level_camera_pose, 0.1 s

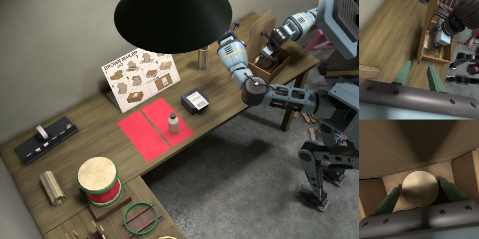R 412 1492 1496, -23 95 21, 67 0 74, 96. L 255 1317 1395, 40 81 44, 75 -1 -66, 40. Base. Camera 1531, -2 81 59, 100 3 0
R603873624477595521567500574096 L564829599540581544575499434040 B500500500

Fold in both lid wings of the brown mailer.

R604863623477595521567499574096
